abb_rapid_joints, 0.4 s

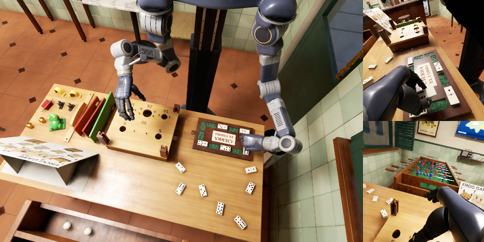R joints 14 -13 41 138 57 -91 -11, 330 -271 1054, 30 40 -87, 95 -23 22, 96, tips 15 -12 123, 21 106 124, 4 106 125, -13 107 122, -28 104 102. L joints 55 24 -48 75 55 -115 -83, 333 235 854, -39 -1 -92, 0 100 -1, 10, tips 16 -29 124, 16 -64 125, 6 -45 63, -10 -43 56, -22 -42 51. Torso joints 671. Base. Camera 776 -63 1789, -48 -3 -88, -9 100 2
T_ROB_R: MoveAbsJ [13.9,-13.0,41.3,138.1,57.2,-91.2,-10.7], vmax, fine, tool0;
T_ROB_R: g_MoveTo 96.0;
T_ROB_R: Set_thumb [14.9,-12.0,123.1];
T_ROB_R: Set_index [21.1,105.6,124.2];
T_ROB_R: Set_middle [3.9,106.3,125.3];
T_ROB_R: Set_ring [-12.6,106.7,121.6];
T_ROB_R: Set_little [-28.2,104.3,102.2];
T_ROB_L: MoveAbsJ [55.1,23.8,-48.0,75.2,54.8,-115.1,-82.5], vmax, fine, tool0;
T_ROB_L: g_MoveTo 10.3;
T_ROB_L: Set_thumb [16.0,-29.1,124.1];
T_ROB_L: Set_index [16.1,-63.5,125.3];
T_ROB_L: Set_middle [6.4,-45.2,62.6];
T_ROB_L: Set_ring [-9.9,-43.0,55.5];
T_ROB_L: Set_little [-21.9,-41.9,50.7];
Set_torso [670.9];
Set_base [0.0,0.0,0.0];

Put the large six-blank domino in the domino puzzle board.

T_ROB_R: MoveAbsJ [13.9,-12.8,41.4,138.1,57.2,-91.3,-10.6], vmax, fine, tool0;
T_ROB_L: MoveAbsJ [64.0,26.1,-61.3,70.2,56.2,-111.7,-91.5], vmax, fine, tool0;
T_ROB_L: g_MoveTo 0.0;
T_ROB_L: Set_thumb [18.1,-46.1,119.1];
T_ROB_L: Set_index [18.2,-47.9,120.4];
T_ROB_L: Set_middle [6.4,-44.4,63.2];
T_ROB_L: Set_ring [-10.0,-43.2,55.2];
T_ROB_L: Set_little [-21.5,-41.9,50.7];
Set_base [-0.1,-0.2,0.0];
